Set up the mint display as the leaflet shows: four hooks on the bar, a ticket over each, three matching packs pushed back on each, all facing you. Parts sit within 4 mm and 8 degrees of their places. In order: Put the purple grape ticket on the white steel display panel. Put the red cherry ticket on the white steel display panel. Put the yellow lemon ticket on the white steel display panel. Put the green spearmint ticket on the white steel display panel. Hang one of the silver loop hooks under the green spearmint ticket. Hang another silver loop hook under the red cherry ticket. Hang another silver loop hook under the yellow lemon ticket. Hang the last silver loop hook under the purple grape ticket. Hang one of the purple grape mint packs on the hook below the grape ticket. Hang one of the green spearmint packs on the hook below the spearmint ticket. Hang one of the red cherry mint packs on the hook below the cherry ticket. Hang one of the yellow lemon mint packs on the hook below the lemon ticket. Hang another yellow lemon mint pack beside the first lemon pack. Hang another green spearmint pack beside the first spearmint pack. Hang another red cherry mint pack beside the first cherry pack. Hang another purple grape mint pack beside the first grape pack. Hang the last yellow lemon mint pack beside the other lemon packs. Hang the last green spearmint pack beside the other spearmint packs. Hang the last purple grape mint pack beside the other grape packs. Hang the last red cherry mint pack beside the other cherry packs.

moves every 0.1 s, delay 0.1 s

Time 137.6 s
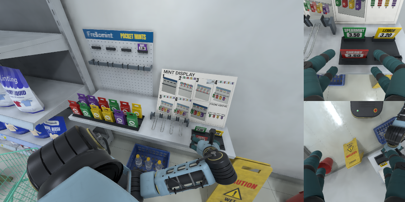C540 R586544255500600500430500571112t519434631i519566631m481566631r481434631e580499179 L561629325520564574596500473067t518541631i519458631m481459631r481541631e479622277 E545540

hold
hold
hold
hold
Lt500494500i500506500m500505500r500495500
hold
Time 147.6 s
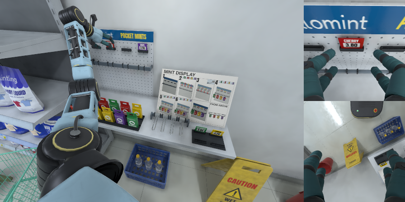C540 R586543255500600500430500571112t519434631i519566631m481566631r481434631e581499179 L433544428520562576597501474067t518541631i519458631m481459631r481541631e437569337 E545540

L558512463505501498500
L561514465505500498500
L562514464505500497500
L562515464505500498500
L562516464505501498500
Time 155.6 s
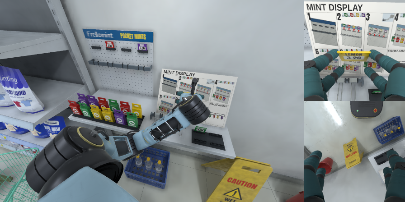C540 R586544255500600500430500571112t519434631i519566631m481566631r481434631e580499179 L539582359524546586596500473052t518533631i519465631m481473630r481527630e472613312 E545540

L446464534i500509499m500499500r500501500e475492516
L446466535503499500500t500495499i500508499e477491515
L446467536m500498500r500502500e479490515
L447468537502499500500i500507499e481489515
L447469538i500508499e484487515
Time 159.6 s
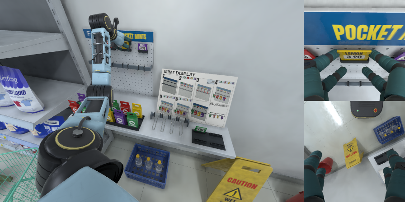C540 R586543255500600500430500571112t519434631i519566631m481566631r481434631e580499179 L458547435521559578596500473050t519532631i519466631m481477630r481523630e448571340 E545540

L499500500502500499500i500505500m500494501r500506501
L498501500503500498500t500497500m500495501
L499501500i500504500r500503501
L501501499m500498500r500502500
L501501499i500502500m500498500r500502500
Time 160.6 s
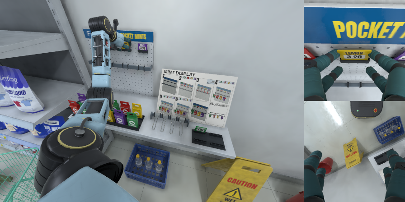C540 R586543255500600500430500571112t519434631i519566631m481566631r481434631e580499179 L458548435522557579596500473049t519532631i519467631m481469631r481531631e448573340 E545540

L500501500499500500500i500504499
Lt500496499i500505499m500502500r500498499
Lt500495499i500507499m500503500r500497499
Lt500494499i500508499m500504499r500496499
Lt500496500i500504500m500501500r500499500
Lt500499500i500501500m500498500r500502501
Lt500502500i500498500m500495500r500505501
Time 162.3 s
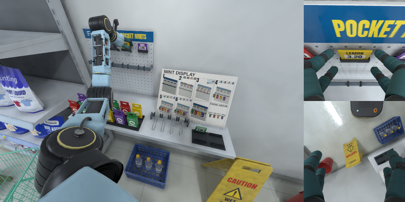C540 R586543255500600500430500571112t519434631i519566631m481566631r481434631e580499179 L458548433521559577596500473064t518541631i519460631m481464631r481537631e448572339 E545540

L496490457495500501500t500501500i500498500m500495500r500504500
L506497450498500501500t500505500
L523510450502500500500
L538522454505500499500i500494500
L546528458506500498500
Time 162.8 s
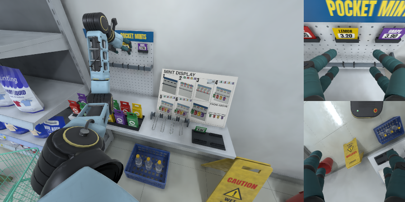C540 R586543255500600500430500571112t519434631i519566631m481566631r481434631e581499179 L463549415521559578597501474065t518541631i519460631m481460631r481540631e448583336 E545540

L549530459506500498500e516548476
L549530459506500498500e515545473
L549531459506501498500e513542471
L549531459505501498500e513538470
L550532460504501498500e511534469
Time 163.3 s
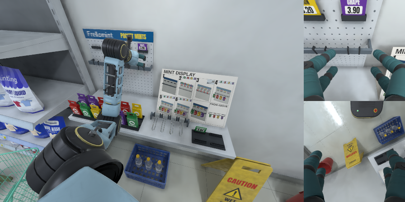C540 R586543255500600500430500571112t519434631i519566631m481566631r481434631e580499179 L483562399522551583597501474066t518541631i519459631m481459631r481540631e454602325 E545540

L550532460503501498500e509530469
L549533461502501499500
L549533461502501499500
L548533461
L548533461e506517474
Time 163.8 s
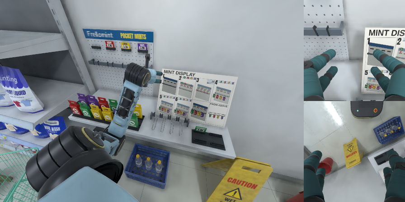C540 R586543255500600500430500571112t519434631i519566631m481566631r481434631e580499179 L504575383523547585597500474066t518541631i519459631m481459631r481540631e458614312 E545540

L547534462e507514477
L547534462499500500500e508512479
L547535463498500500500e512511479
L546535463497501500500e514509480
L546536463497501500500e516508481
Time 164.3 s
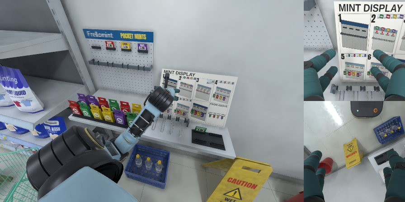C540 R586544255500600500430500571112t519434631i519566631m481566631r481434631e580499179 L523590368522548585597500474066t518541631i519459631m481459631r481541631e461619302 E545540

L546536463496501501500e519507482
L546537463495501501500e521506482
L545537464495501501500e523504482
L545537464494501501500e525503481
L544537464493500501500e526501481
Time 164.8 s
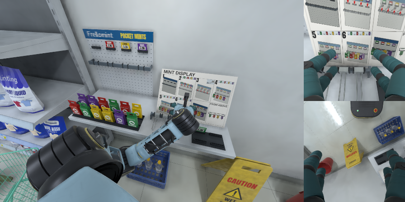C540 R586543255500600500430500571112t519434631i519566631m481566631r481434631e580499179 L543606353522554582597500474066t518541631i519459631m481459631r481541631e470621295 E545540

L544537464493500502500e528499481
L544538464492501502500e528498482
L542535467493501502500
L536531471493501501500
L526523479
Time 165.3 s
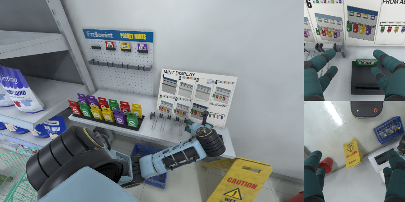C540 R586544255500600500430500571112t519434631i519566631m481566631r481434631e580499179 L561622338520562576597501474066t518541631i519459631m481459631r481541631e481621287 E545540

L514513488497501500500
hold
hold
hold
L499499500
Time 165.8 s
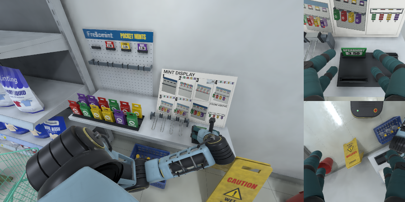C540 R586544255500600500430500571112t519434631i519566631m481566631r481434631e580499179 L565625335520564574596500473066t518541631i519459631m481459631r481541631e484620285 E545540

L499500501
L500505505
L500511509
L501516513
L502517513
L501512510
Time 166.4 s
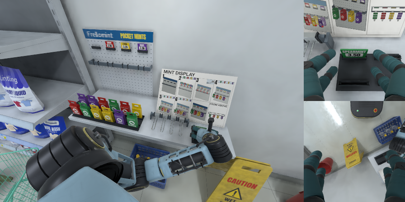C540 R586544255500600500430500571112t519434631i519566631m481566631r481434631e580499179 L565629338520564574596501474066t518541631i519459631m481459631r481541631e483620286 E545540

L500506505
hold
hold
hold
Lt500495500i500505500m500510500r500495500
hold
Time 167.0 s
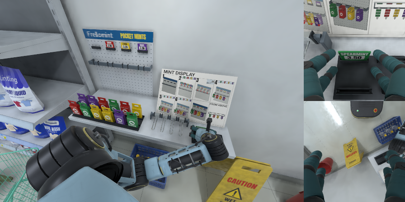C540 R586544255500600500430500571112t519434631i519566631m481566631r481434631e580499179 L566631340520564574596500473066t518541631i519459631m481459631r481540631e483620286 E545540

Lt500495500i500505500m500505500r500495500
Lt500495500i500505500m500504500r500495500
Lt500495500i500505500r500495500
Lt500499500i500502500r500498500
Lt500494499i500511499m500511498r500490499
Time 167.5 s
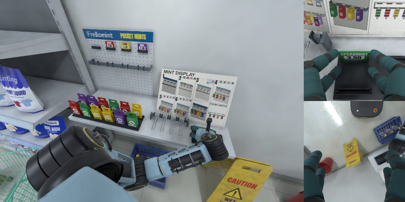C540 R586544255500600500430500571112t519434631i519566631m481566631r481434631e580499179 L566631340520564574596500473053t518534631i519465631m481468631r481533631e483620286 E545540

Lt500488497i500520496m500520495r500482496
L499496500t500485497i500524495m500522494r500479495
L499489500t500488498i500519496m500511497r500489497
L499480499i500517497m500502500r500498500e506496505
L499473499t500492499i500513498m500494502r500506502e509495506
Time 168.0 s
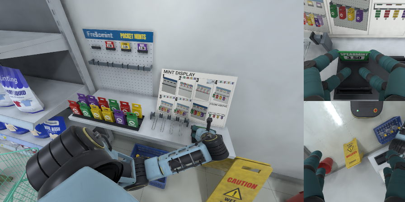C540 R586544255500600500430500571112t519434631i519566631m481566631r481434631e580499179 L566629340520564574596500473051t518533631i519466631m481488627r481515627e484620287 E545540

L499470499t500494500i500510499m500491503r500509503e511494506
L499470500t500495500i500508499m500491502r500509502e512494505
L499476500t500496500i500507499m500492502r500508502
Li500506499m500494501r500506501
Lt500496500
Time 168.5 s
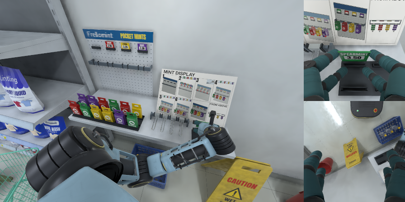C540 R586544255500600500430500571112t519434631i519566631m481566631r481434631e580499179 L566618340520564574596500473052t518534631i519465631m481477630r481525630e487618289 E545540

L499498500500499500500t500497500i500505500m500497501r500503501
hold
Lr500501500
Lt500496499i500507499m500501500r500499499
R498496500 L499497500t500495499
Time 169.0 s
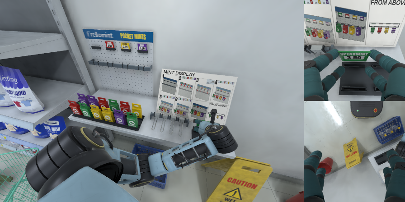C540 R586544255500600500430500571112t519434631i519566631m481566631r481434631e580499179 L566618340520564574597500474052t518534631i519465632m481474631r481529631e488618289 E545540

R498491500e501493501 L499492500e500492501
R498485500e501486501 L499485500e500485501
R499479499e501478501 L499478500t500496500e499478500
R499473499e500474501 L499473499e500474500
R499467499e499472502 L499467499r500501500e502472500
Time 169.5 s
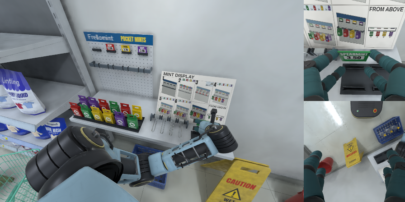C540 R586543255500600500430500571112t519434631i519566631m481566631r481434631e580499179 L566617340520564574597500474052t518533631i519465631m481475631r481528630e488618289 E545540

R498467500e499472502 L499467499e502472501
R498469500e499473502 L499469500e502473501
R498473500e500474501 L499473500e500474500
R499474500e500474501 L499474500e500474500
R499474499e500474501 L498473500e500474500
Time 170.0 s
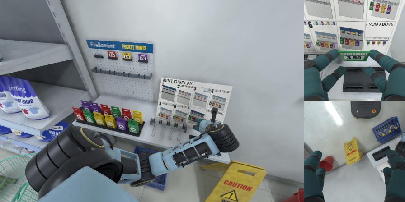C540 R586542255500600500430500571112t519434631i519566631m481566631r481434631e580499180 L566616340520564574597500474052t518533631i519465631m481475631r481528630e489617289 E545540

R499474499e500474501 L498474500e500474500
R498475499e501474501 L498475500e499474500
R498474500e501474501 L499474500e500473500
R498473500e501473501 L499473500e500473500
R499472500e500473501 L499472500e500473500
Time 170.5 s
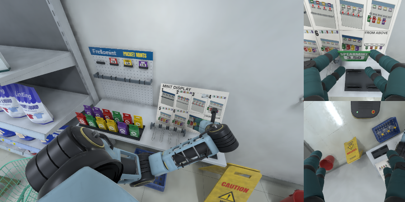C540 R586542255500600500430500571112t519434631i519566631m481566631r481434631e580499179 L566616340520564574597500474052t518533631i519465631m481475631r481528630e488617289 E545540

R499473500e500473501 L499473500e500473500
R499472500e500473501 L499472499e500473501
R498472500e500473501 L499472499e500473501
R498473499e501474501 L499473500e500473500
R498473499e501474501 L499473500e500473500
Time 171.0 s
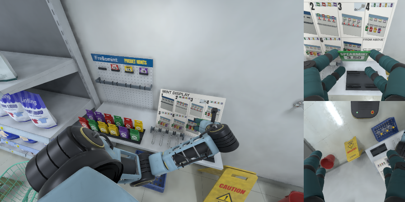C540 R586542255500600500430500571112t519434631i519566631m481566631r481434631e579499180 L566616340520564574597500474052t518533631i519465631m481475631r481528630e488617289 E545540

R498474499e501474501 L499474500e500473500
R499476500e501474501 L498476499e498474500
R498482500e502476501 L498482500e497477500
R498488500e502484501 L498488500e498484500
L499494500
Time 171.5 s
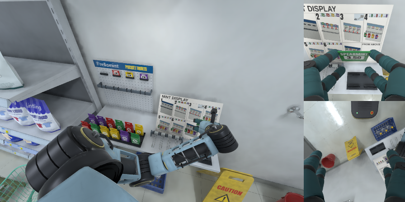C540 R586544255500600500430500571112t519434631i519566631m481566631r481434631e580499179 L566618340520564574597500474052t518533631i519465631m481475631r481528630e488618289 E545540

hold
hold
B500501501
B500509510
R498499500 B500524526
B499538541
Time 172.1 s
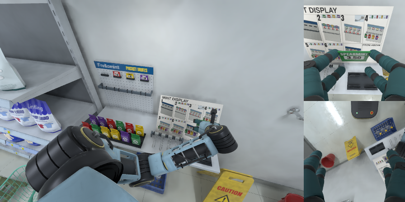C540 R586544255499600501430499571112t519434631i519566631m481566631r481434631e577499184 L565618341519564574597501474052t518533631i519465631m481475631r481528630e484618292 E545540

B499545548
B499544547
B500534537
B500518520
hold
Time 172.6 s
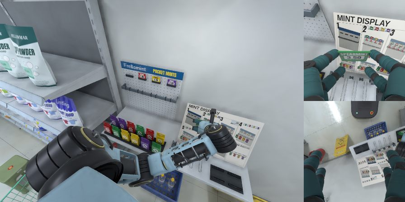C541 R586543254501600499430501571112t519434631i519566631m481566631r481434631e583499175 L566618339520565573597499474052t518533631i519465631m481475631r481528630e490617285 E545540

hold
hold
hold
hold
hold
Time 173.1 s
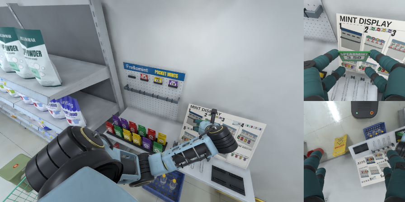C540 R586544255500600500430499571112t519434631i519566631m481566631r481434631e579499181 L565618341519564574597501474052t518533631i519465631m481475631r481528630e486618290 E545540

hold
hold
hold
hold
hold
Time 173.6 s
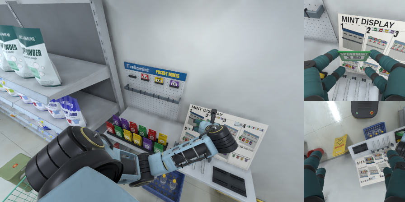C540 R586544255500600500430500571112t519434631i519566631m481566631r481434631e580499180 L566618340520564574597500474052t518533631i519465631m481475631r481528630e487618289 E545540

hold
L485494512502501499500
L472489522505501498500
L459484533508502497500
L452482539509502496500e456508518
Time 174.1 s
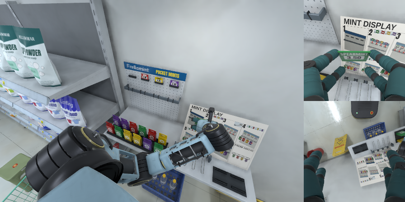C540 R586544255500600500430500571112t519434631i519566631m481566631r481434631e580499179 L561616345521562576596500473052t518533631i519465631m481475631r481528630e481620291 E545540

L448481543509502496500e452505519
L447481545509502496500e451502519
L447481545509502497500e452500516
L448482544508502497500e453498514
L448482543507502498500e454495513
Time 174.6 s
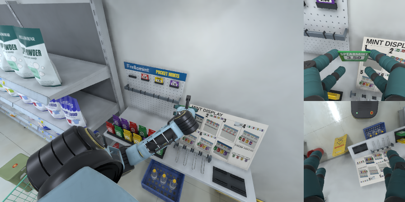C540 R586544255500600500430500571112t519434631i519566631m481566631r481434631e580499179 L540608363528551582595498469052t518533631i519465631m481475631r481528630e461621298 E545540

L448482543507502498500e455492511
L447483543506502498500e457490510
L447484544505502499500e459488509
L447485544504502499500e462486509
L447485544503502500500e465485509
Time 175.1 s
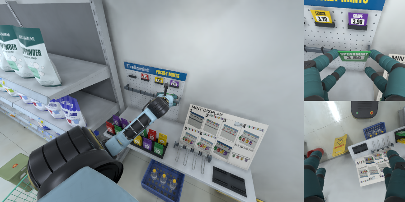C540 R586543255500600500430500571112t519434631i519566631m481566631r481434631e580499179 L519601382532543584594498466052t518533631i519465631m481475631r481528630e443616302 E545540

L447486544502502500500e468483509
L447487544501502500500e471482510
L447487544500502501500e474480512
L447488544499502501500e477479514
L447488545498502502500e480477516
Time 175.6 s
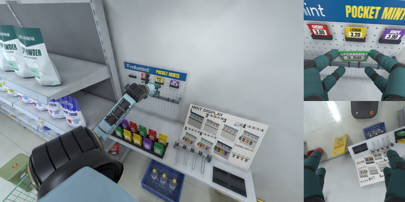C540 R586543255500600500430500571112t519434631i519566631m481566631r481434631e581499179 L497596401535542584592499462052t518533631i519465631m481475631r481528630e431609307 E545540

L447489545497502502500e482475518
L447490544496502503500e484473520
L447491544496502503500e487471522
L447492544495502503500e490468524
L448492543494502503500
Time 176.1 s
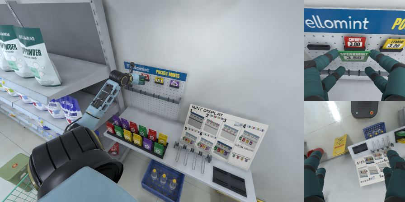C540 R586543255500600500430500571112t519434631i519566631m481566631r481434631e581499179 L475593421537548580591500458052t518533631i519465631m481475631r481528630e424597315 E545540

L453492539494501503500
L460493532495501503500
L474495519
L487497508
hold
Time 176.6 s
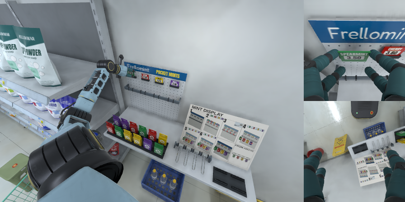C540 R586544255500600500430500571112t519434631i519566631m481566631r481434631e581499179 L459591435537555575590499456052t518533631i519465631m481475631r481528630e424586323 E545540

hold
hold
hold
hold
hold
L501499497
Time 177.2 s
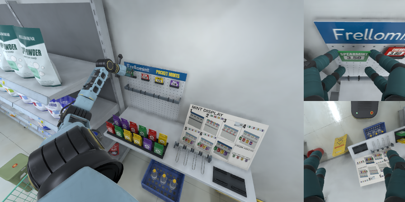C540 R586544255500600500430500571112t519434631i519566631m481566631r481434631e581499179 L458591436537555575590500456052t518533631i519465631m481475631r481528630e424586323 E545540

L501499496
hold
hold
hold
L504500508501500500500
L507502516502499499500
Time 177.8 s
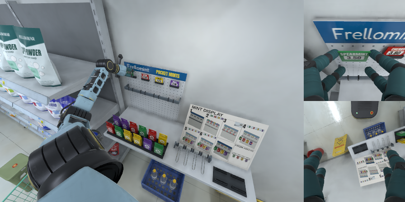C540 R586544255500600500430500571112t519434631i519566631m481566631r481434631e581499179 L459591435536555575590500456052t518533631i519465631m481475631r481528630e424586323 E545540

L507505518
L505509512502499500500
L503512506500500501500
L502512501498500501500
L501511500496500502500
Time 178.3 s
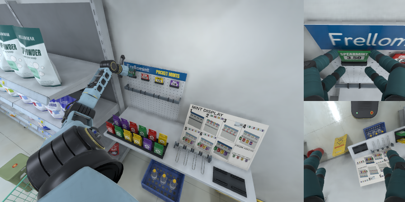C540 R586544255500600500430500571112t519434631i519566631m481566631r481434631e581499179 L461595441536554576590501457052t518533631i519465631m481475631r481528630e427585326 E545540

L501509500495500503500
L500505500496500502500
hold
hold
hold
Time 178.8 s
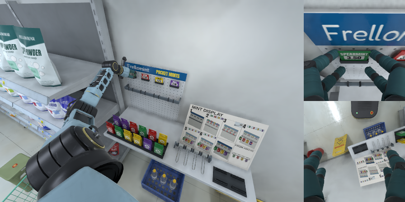C540 R586544255500600500430500571112t519434631i519566631m481566631r481434631e581499179 L461598442535559573590500457052t518534631i519465631m481475631r481528630e429584328 E545540

Lt500497500i500505500
Lt500499500i500502500
Lt500501500i500499500m500499500r500501500
Lt500503500i500497500m500496500r500504500
Lt500505500i500495500m500494500r500506500
Lt500509500i500490500m500485501r500511501
Lt500509499i500490499m500487500
Lt500505499i500491499r500507500
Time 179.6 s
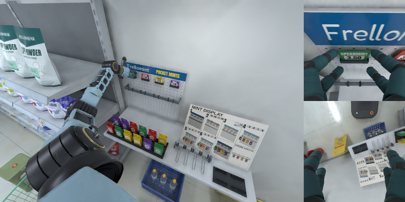C540 R586544255500600500430500571112t519434631i519566631m481566631r481434631e581499179 L461598442535559573590500457066t518541631i519459631m481466631r481536631e429583328 E545540

Lt500499500i500496500r500504500
Li500503500
L499498496i500505500
L496495489498500501500i500505500
L492491479496500502500
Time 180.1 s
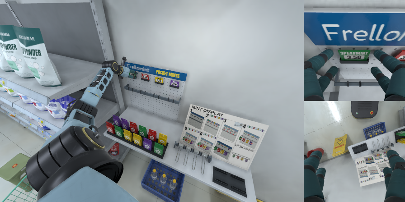C540 R586544255500600500430500571112t519434631i519566631m481566631r481434631e581499179 L461598441535559573590500457069t518542631i519457631m481459631r481541631e428584327 E545540

L490488465495500502500
L492487453495500502500
L504490445495500502500
L520493442496500502500
L532496443e492519478
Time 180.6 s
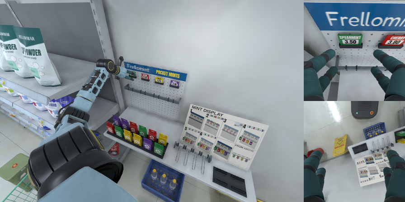C540 R586543255500600500430500571112t519434631i519566631m481566631r481434631e581499179 L460594426533564570590500457067t518541631i519458631m481459631r481541631e421589318 E545540

L539499444497500501500e494517481
L541503444497501501500e496515483
L542507444497501501500e499514485
L542511445497501501500e500513486
L543515446e501512488
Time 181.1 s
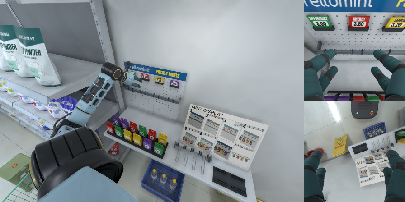C540 R586543255500600500430500571112t519434631i519566631m481566631r481434631e581499179 L475595403531567568590501457067t518541631i519458631m481459631r481541631e419596311 E545540

L543519448497500500500e502511490
L543523450497500500500
L542527451497501501500
L541530453
L541533454498501501500e507509495
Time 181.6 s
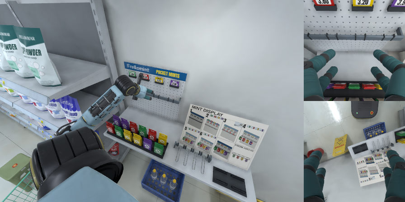C540 R586543255500600500430500571112t519434631i519566631m481566631r481434631e581499179 L493604382530569566591501458067t518541631i519458631m481459631r481541631e420601307 E545540

L540536456e509510497
L539538458498500500500e512512497
L538541460497501500500e516515496
L537543462e519518493
L537544463498501500500e522520491
